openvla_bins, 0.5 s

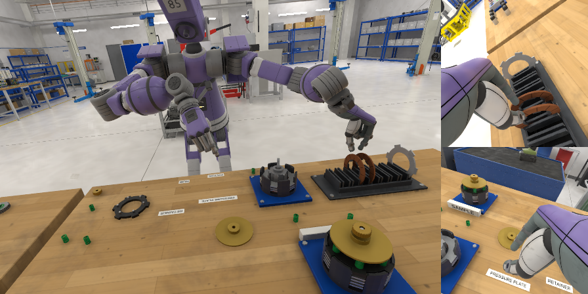R -15 9 643, 46 80 39, 7 41 -91, 9, tips 15 29 124, 15 64 126, 6 44 74, -10 40 66. L 412 -1 655, 9 91 41, -98 14 -10, 4, tips 15 -33 124, 16 -61 125, 7 -43 74, -10 -40 66. Base. Camera 440, -9 -91 -41

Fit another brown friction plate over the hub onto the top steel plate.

128 128 128 128 128 128 24 128 128 128 128 128 128 128 128 128 128 128 128 130 144 135 128 128 128 12 128 128 128 128 128 128 128 128 128 128 128 128 128 128 128
